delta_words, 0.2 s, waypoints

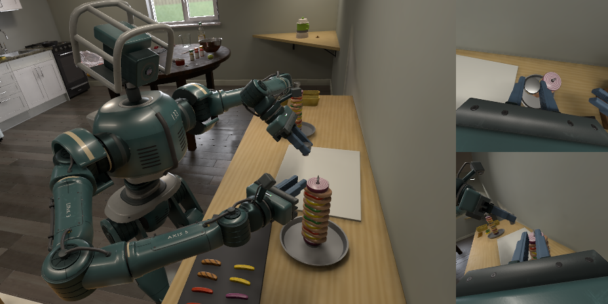R 131 422 563, 74 3 67, 67 1 -74, 14. L 184 408 707, 65 71 -27, -39 0 -92, 29. Base. Camera 704, -4 50 87, 100 9 0

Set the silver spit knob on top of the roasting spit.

R right 0 L left 13 up 7 near 44 cw 3 close 2 B500500500
